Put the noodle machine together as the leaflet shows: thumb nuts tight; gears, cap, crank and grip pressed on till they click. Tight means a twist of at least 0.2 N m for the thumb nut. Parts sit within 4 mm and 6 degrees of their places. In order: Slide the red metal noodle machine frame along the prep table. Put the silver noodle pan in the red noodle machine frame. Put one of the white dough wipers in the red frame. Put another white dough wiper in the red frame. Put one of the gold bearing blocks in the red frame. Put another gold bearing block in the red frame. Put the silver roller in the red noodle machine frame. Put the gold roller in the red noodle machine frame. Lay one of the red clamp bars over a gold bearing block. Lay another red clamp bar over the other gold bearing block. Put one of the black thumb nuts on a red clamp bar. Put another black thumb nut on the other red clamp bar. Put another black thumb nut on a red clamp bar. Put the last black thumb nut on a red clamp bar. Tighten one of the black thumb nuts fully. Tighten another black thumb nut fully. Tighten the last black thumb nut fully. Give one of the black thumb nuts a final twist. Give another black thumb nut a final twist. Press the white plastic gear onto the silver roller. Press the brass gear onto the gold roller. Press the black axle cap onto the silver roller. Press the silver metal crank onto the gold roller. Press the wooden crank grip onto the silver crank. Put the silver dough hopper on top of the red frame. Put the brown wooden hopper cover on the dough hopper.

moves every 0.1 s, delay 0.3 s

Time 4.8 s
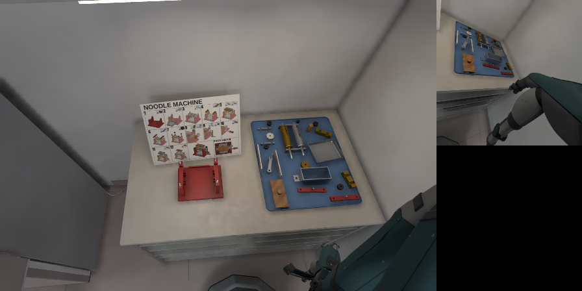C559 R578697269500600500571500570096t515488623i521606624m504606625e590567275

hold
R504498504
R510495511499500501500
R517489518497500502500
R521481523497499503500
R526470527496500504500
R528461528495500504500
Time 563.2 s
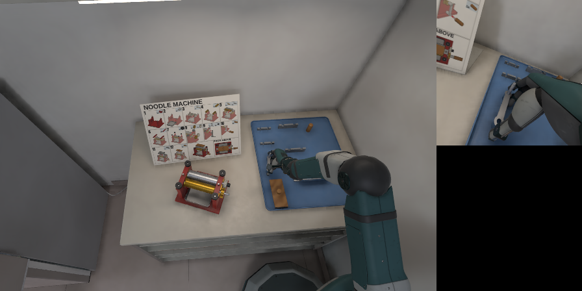C559 R567746378471595508524500597072t515494624i524602626m507561626e585620303

Rm500494499
Rt500505501i500499500m500498499
Rt501517502i500494502m499494497
Rt501529501i500488502m499491494
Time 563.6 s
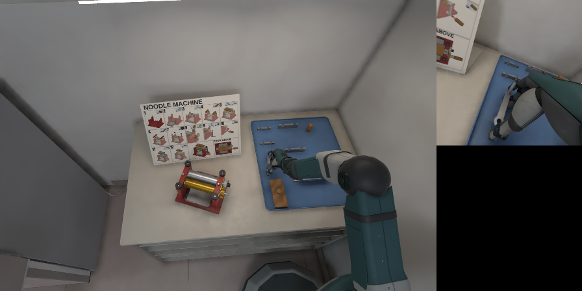C559 R567746378471595508524500597068t515494624i524602626m507553625e585620303

Rt501529500i500489502m499490494
Rt501524499i499486502m499493496
Rt502520499i498483503
Ri498482503
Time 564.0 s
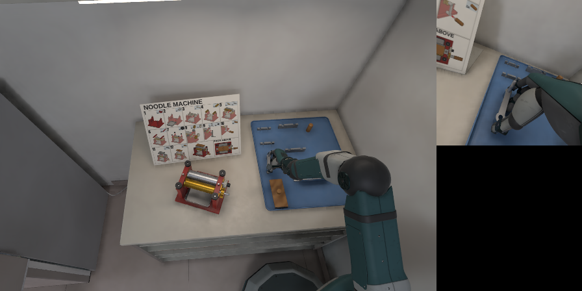C559 R567746378471595507524500597050t515507626i524600626m506545620e585620303

Rt502519498i498481502m500499500
hold
hold
Rt503522498i498481502m500498500
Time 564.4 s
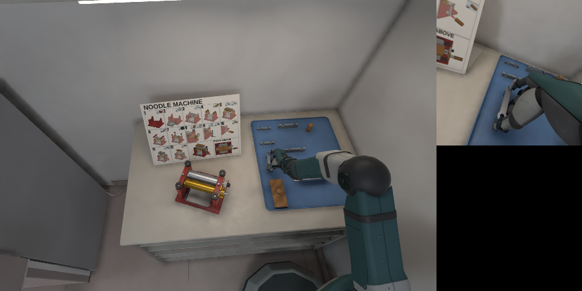C559 R567746378471595507524500597047t515508626i524600626m505541619e585620303

hold
R500497500t503523497i498480501m500497499
R500494500
R500490500
R500489500t503526496i498475501m499496500
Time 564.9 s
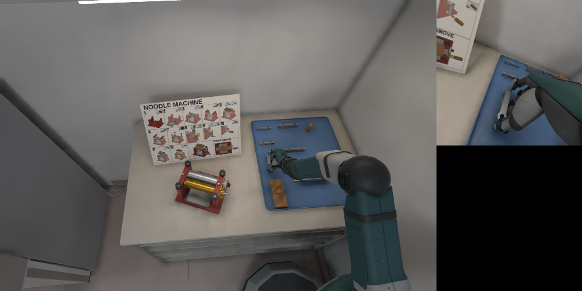C559 R567746378471595507524500597046t515508626i524599626m505540619e585620303

R500492500t503527496i498474500
hold
hold
hold
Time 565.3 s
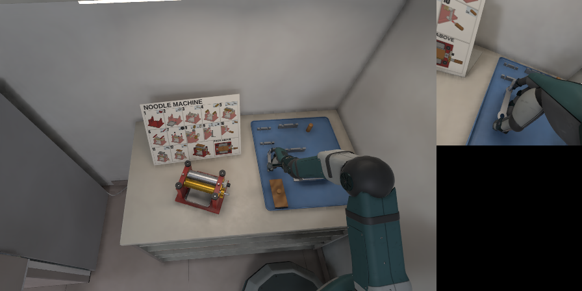C559 R567742378471595508524500597044t515508625i524598625m505536619e585618301

R499491498501504504500
R497482495503508508500
R491478486505514515500
R485481477506519523500
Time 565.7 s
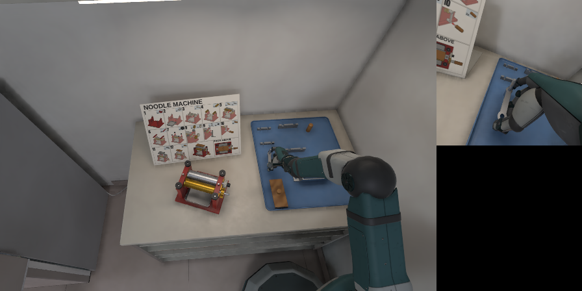C559 R567742378470595508525500597043t515509625i524599625m504535619e585617300

R480486469506520528500
R477491465506519530500
R474495463505517531500
R473499463505515532500
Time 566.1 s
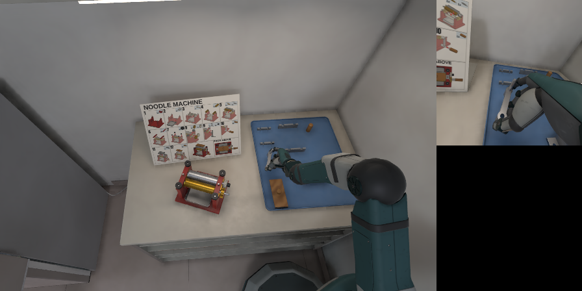C559 R562734372451584523545502589043t515509625i524599624m504535619e584611295

R473501463504513533500i498473501
R473503463502511534500
R473504463501509534500
R472505464500506535500
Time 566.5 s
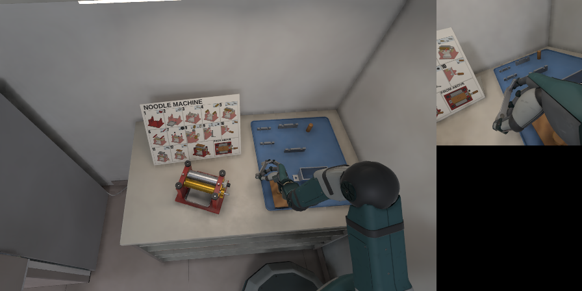C559 R550730355425549545561524576043t515509625i524599625m504535619e577614296

R471506467498505536500
R471507471496503536500
R470507478495501533500
R469505485495499529500
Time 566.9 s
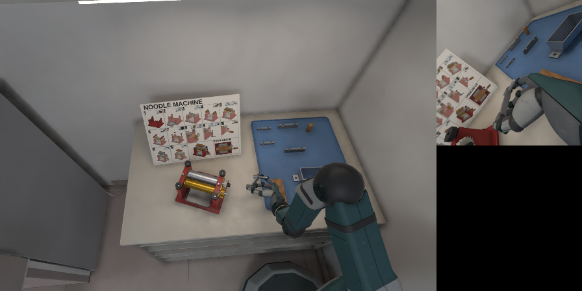C559 R541730343416514553552549570043t515509625i524599625m504535619e564626300

R474503494496498519500
R481501500498498509500
R489500502
R496500501500499501500
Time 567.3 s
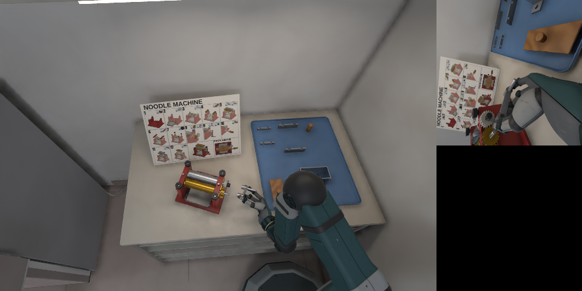C559 R529731335418480554526571565043t515509625i524599625m504535619e553637300

R499500500
hold
hold
R500499501505499499500t502527496i497472501m500499499
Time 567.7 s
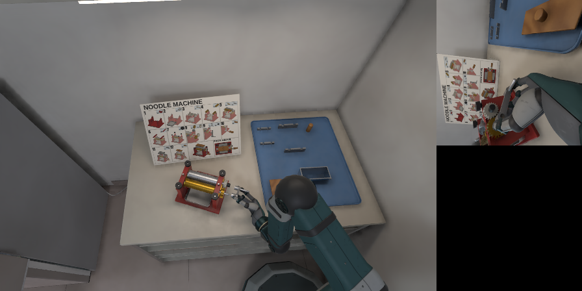C559 R525731335419476553521573565043t515509625i524599625m504535619e551637299

R500499502509499498500
R500500502507499499500
hold
hold
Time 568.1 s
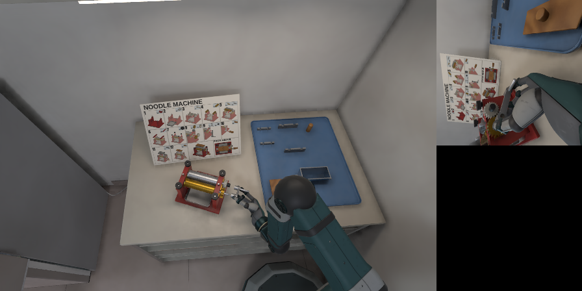C559 R525731336418474550522568570043t515509625i523599625m504535618e551640300

R497499502500500501500
R494499503500499502500
R492499503499499502500
R493500502498499502500
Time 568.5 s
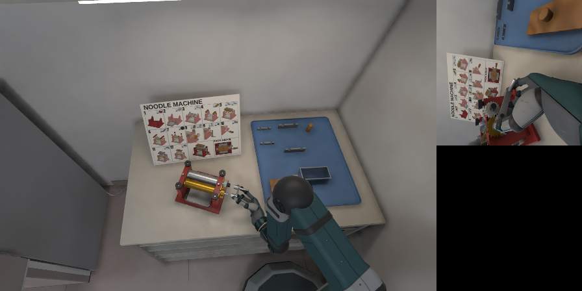C559 R524731336418473550521567571043t515509625i523599625m504535618e551641301

R495500501
hold
hold
hold
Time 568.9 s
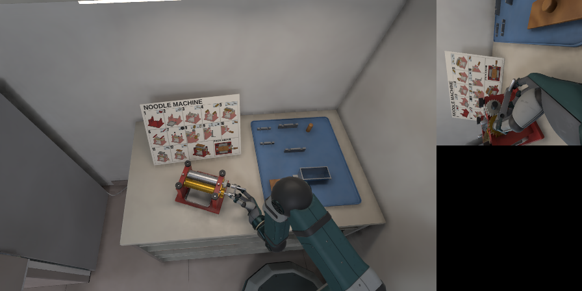C559 R522731337418472550518569570043t515509625i523599625m504534618e550641300

hold
R497499502499500500500
R493499503498499500500
R490500503498499501500
R490500503497499501500
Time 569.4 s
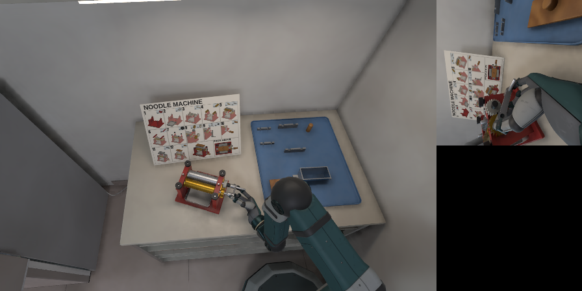C559 R521731337418472550518569570043t515509625i523599625m504534618e550640300

R490500503497499501500
R491500503497499501500
R493500502i497471501
R495499501
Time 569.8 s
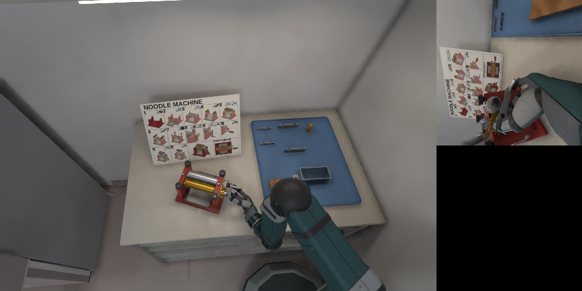C559 R517731338417473549516572567042t515509625i523599625m504534618e549639298

R499499500501500499500
R502499499502500499500
R504499499503500499500
R505499498
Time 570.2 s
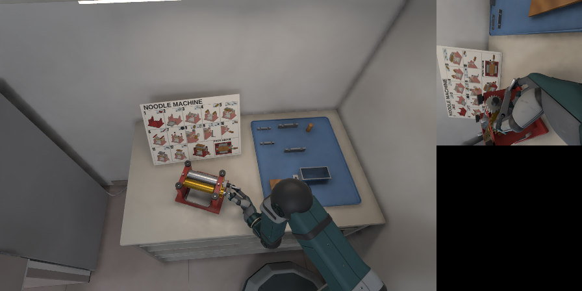C559 R517731338417473550517573567042t515509625i523599625m504534617e549638298

R504500498501500500500
hold
R502500498500500501500
hold
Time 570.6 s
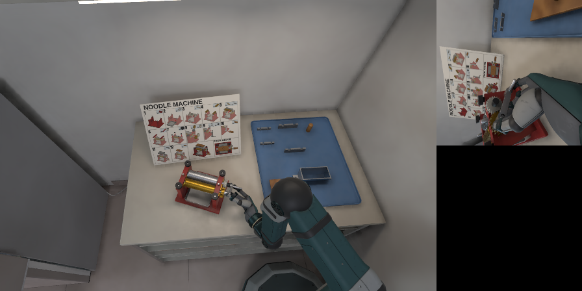C559 R518731339417473549518571569042t515509625i522598625m504534617e549639299

Rt501521497i499479501
Rt500507500i500493501
Rt500499500i500501500m500501500
Rt500497500i500504500m501504501
Rt501496500i499503501m501506501
R500499498t500485499i500505500m504538508
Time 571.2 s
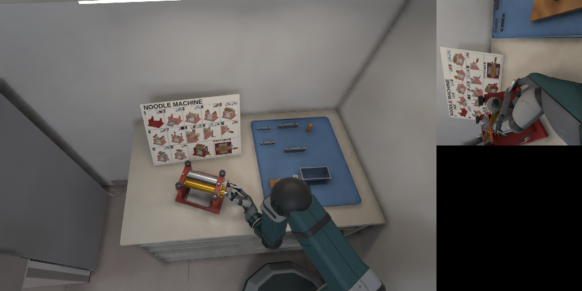C559 R519731339417473550518571568045t515506625i522599625m504534617e549639299

Rt500482498i501504499m503570505
R499500499t500487498m501582497
Rm497558490
Rm498518497
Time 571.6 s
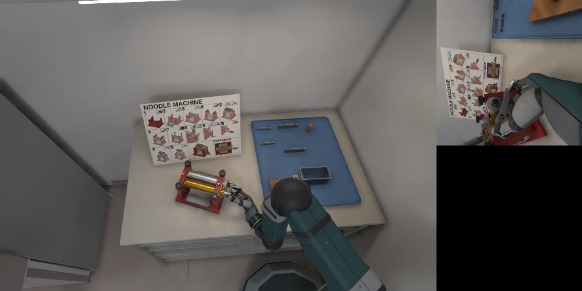C559 R519731338418472549518571569078t515493624i523604625m507568625e549639299

Ri501502499m500492505
Rm501485508
Ri501503499m501489505
Ri501503499
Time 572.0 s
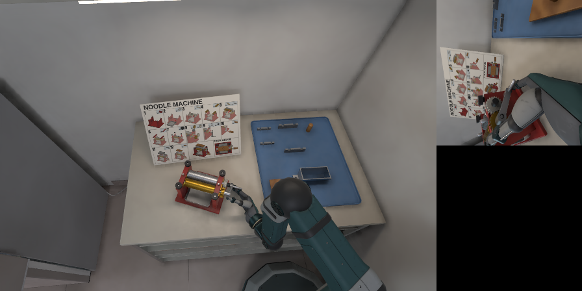C559 R519731338417473549517571568096t515488623i523604625m506617620e549639299

Ri501503499
hold
hold
R501500500i500499500
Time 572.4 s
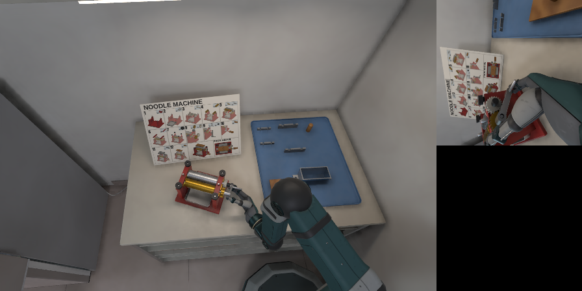C559 R518731338417473549517571568096t515488623i524607624m507606625e549639299

hold
hold
hold
hold
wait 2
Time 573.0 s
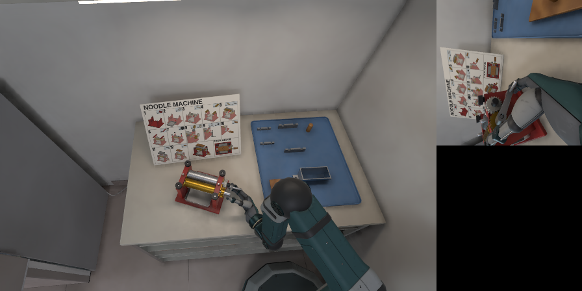C559 R519731338417473549517571568096t515488623i524606624m507606625e549639299

R501500500
R505500499500501500500
R512500496
R519500494501503499500i499500500
R523499492501503499500
R523499492501503499500
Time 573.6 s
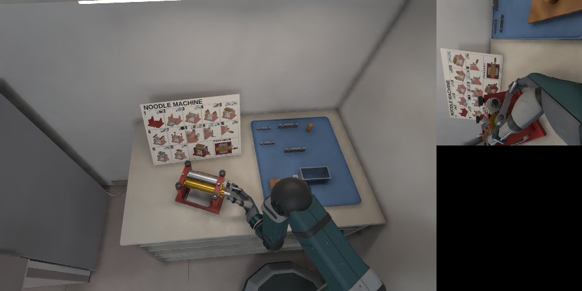C559 R521731337418473550518571568096t515488623i524606624m507606625e550639299

R521500493501503499500
R513500496501502499500
hold
hold
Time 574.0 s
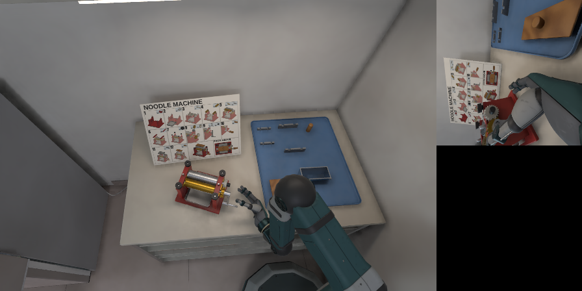C559 R531731334420474554523570568096t515488623i523606624m507606625e553641302

R500500500
hold
hold
hold
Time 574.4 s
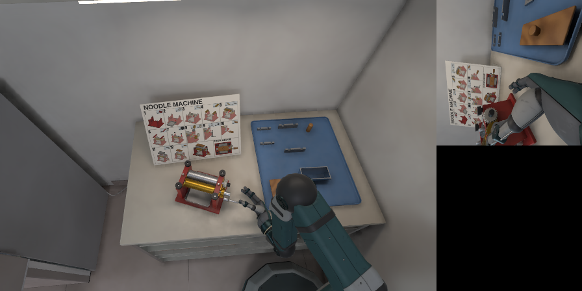C559 R531731334420474554523569568096t515488623i523606624m507606625e553641302

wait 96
R504497509504500487500t500517502i500483502m500488500
R507494519509499473500
R512491530510499466500t500515501i500486501m500488500
R516490539509499464500t500511500i500490500m500488500
R520489546508498462500t500511500i500490500m500488500
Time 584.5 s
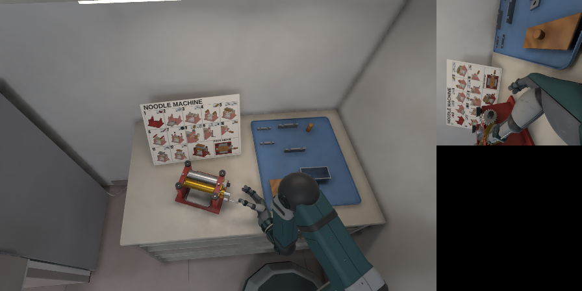C559 R533731337416485552535560572080t515500625i523593626m507597625e557637302

R524488550507497461500t500513500i500490500m500488500
R529488553506497461500t500511500i500489500m500488500
R533488555504496462500t500500499i500499500m500499500
R537489556503494462500t501509498i500494499m500494499
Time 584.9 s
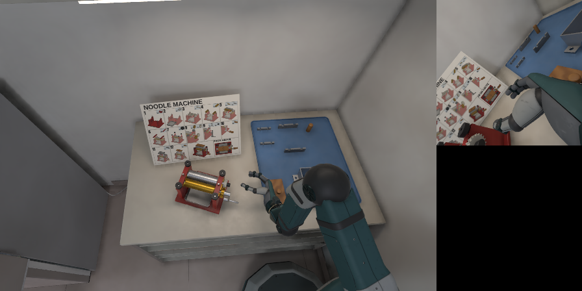C559 R540728355417524550555525579053t515513625i523581626m506583625e569623300

R540490555501493462500t500503500m500495500
R544491554499492463500t500503500m500495500
R548491553498491463500t500502500i500498500
R552492551497490464500t501514497i500493499m500494498
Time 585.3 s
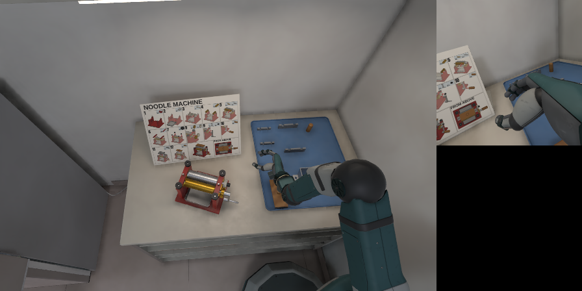C559 R554725378437562546553491584037t516522624i523573625m506575625e581615298

R554494549496488465500t500504499i500499500m500497499
R556496546495487466500t500496501i500502501m500500501
R558498544494486467500m500503501
R560500541493485467500
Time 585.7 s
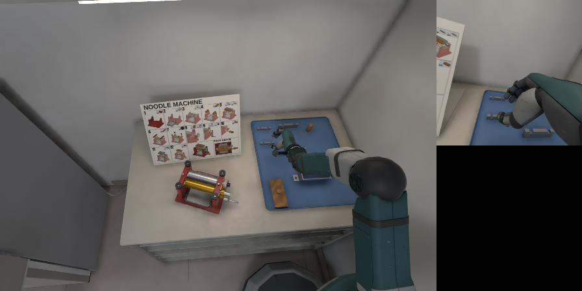C559 R575723399470588536529472592024t516530622i523568624m506570624e590616300

R560502537492483468500
R555505531492483471500
R550508525492483474500
R542511519493483477500
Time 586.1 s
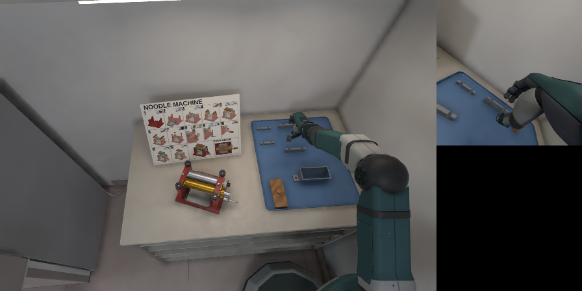C559 R601723416508597524495476597036t515521624i523572626m507572625e598625306

R534513515493484479500
R522515510495487485500
R512516505497492491500
R505510501499496496500
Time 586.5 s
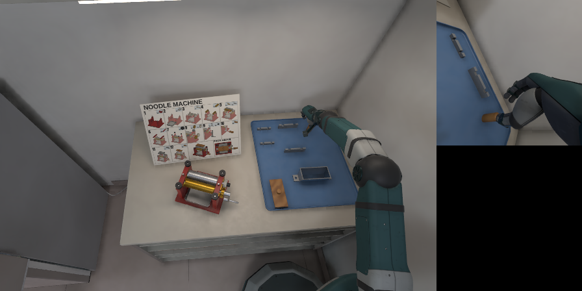C559 R619727425536592518467494594036t515521624i523572626m507573625e604637312

hold
R500500500
hold
R500501501
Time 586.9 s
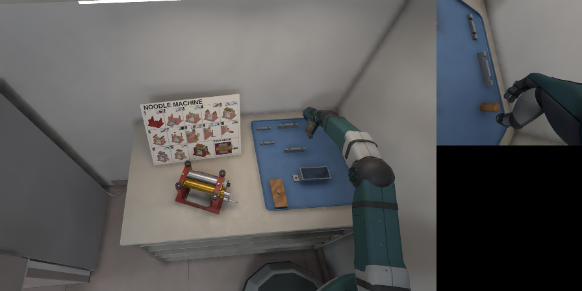C559 R623731426542589519459500591036t515521624i523572626m507573625e605642313

R501507502
R502515503500500499500
R503521503
R503522503
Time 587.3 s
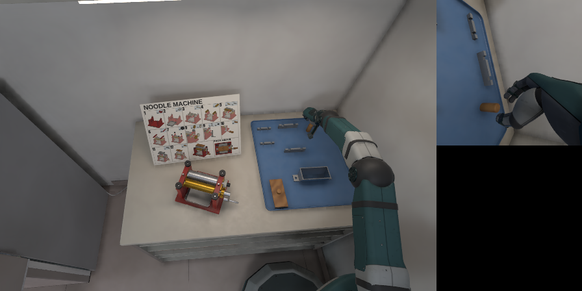C559 R623733427542589519460500591036t515521624i523572626m507573625e605644314

R503519502501500499500
R503514502
R501508501
hold
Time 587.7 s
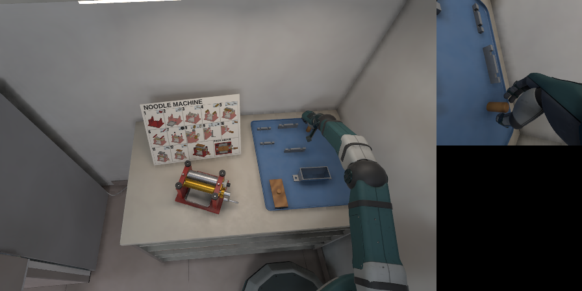C559 R624741428543588519459500591036t515521624i523572626m507573625e606651315

hold
hold
hold
Rt500506500i500494499m500496500
hold
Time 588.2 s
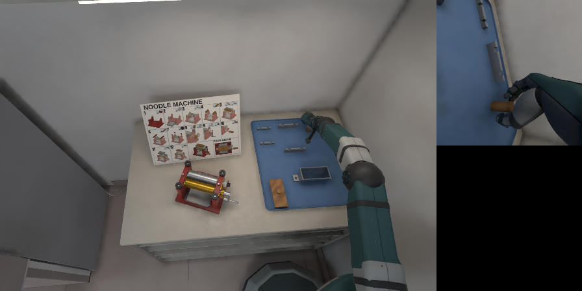C559 R624743428543588520459500591036t515521624i523572626m507573625e606653316

Ri500494500m500496500
Rt500505500i500496500m500496500
Rt499504500i500496500m500496500
Rt499504500i500495500m500496500
Rt500504500i500495500m500495500
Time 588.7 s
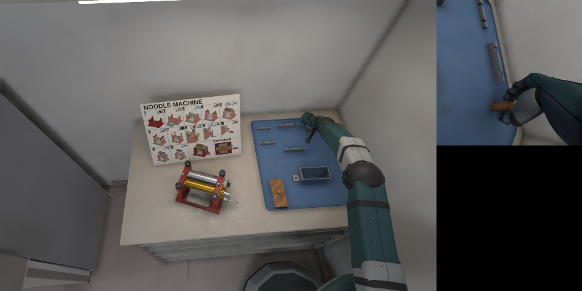C559 R624743428543588520459500591023t516528624i523565625m506567625e606653316

Rt500505500i500498500
Rt501500500i500501500m500495500
Rm500495500
Rt500503499i500498499m499500500
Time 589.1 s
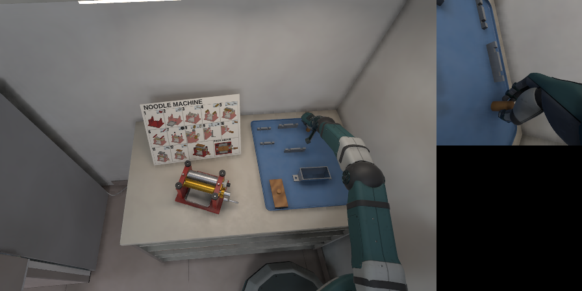C559 R624742428543588520459500591017t515531625i524562626m506562625e606653316

Rt500513496i499494498m500498498
Rt501521494i499490498m500495497
Rt502522493i499489497m500492496
Ri498488496
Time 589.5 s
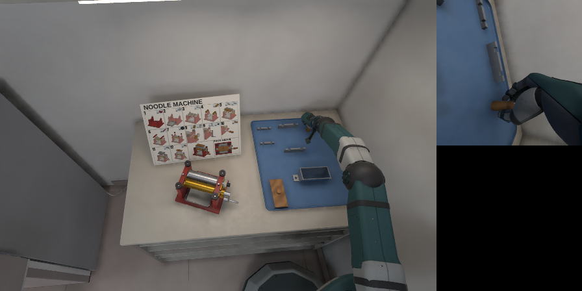C559 R624743428543588520459500591014t514532624i524562625m506561625e606653316

Rt503519493m499491496
Rt504520493
Ri498488496
Rt504521492
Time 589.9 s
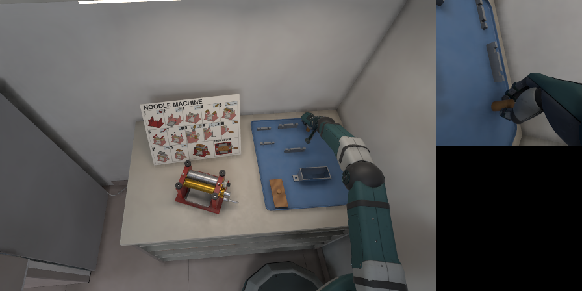C559 R624742428543588520459500591012t514534624i524562626m506560625e606653316

Ri498487496m500491496
Rt504522492
R500498499500501501500i498486495
R498491498502504504500
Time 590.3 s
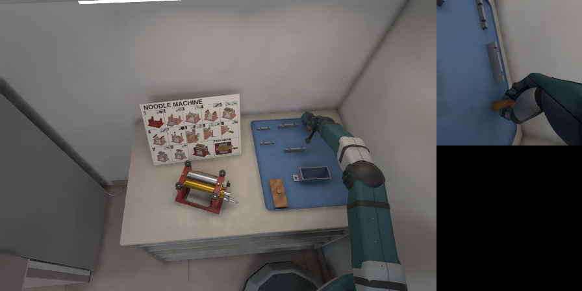C559 R624742428543588520459500591012t514534624i524562626m506560625e606653316

R494483495504507508500
R483481487507512514500
R471484479510516520500
R461490469511518525500
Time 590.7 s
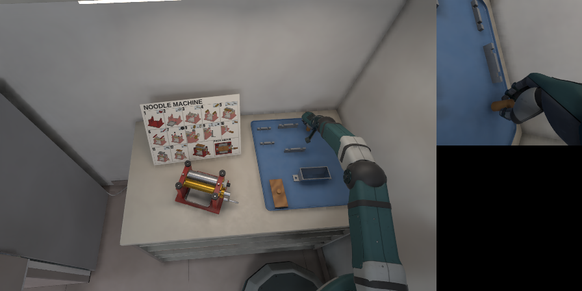C559 R623739427539590520464495593012t514534624i525562626m507560625e606648315

R454494462512517528500
R450497456511516529500
R449500452510514530500
R449503448510512531500
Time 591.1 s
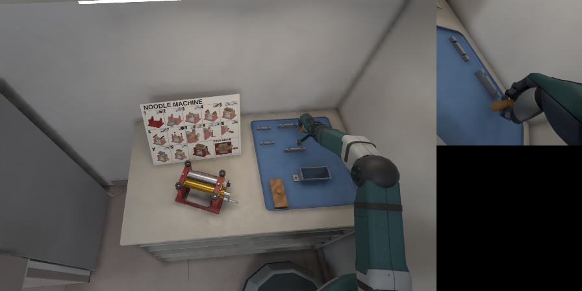C559 R607734415513595528493472596012t514534624i525562626m507560625e601631309

R451505446509511531500
R453507445507509530500
R454508444506507530500
R456509442506505530500
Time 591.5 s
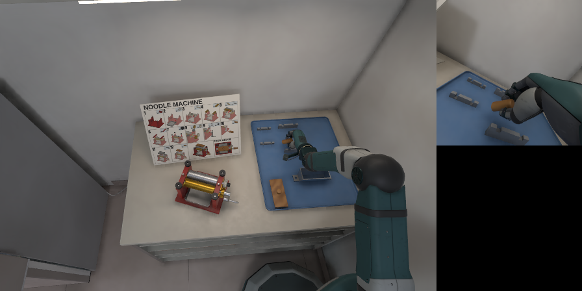C559 R586734395479588543525463589012t514534624i525562626m507560625e593622305

R459511439505504530500
R461512438504502530500t505522492i496486495
R463512437503500529500
R465513436501498527500
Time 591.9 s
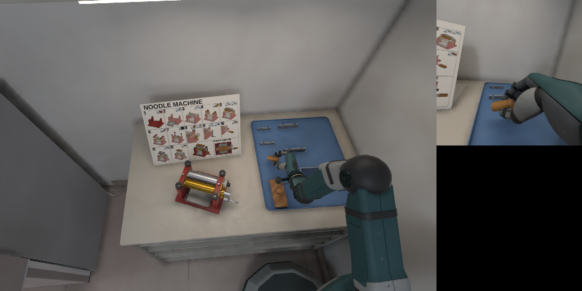C559 R568737371449568553547471583012t514534624i525562626m507560625e585624305

R468513437500496523500
R471512442500493515500
R473510449500491506500
R474508459500490501500
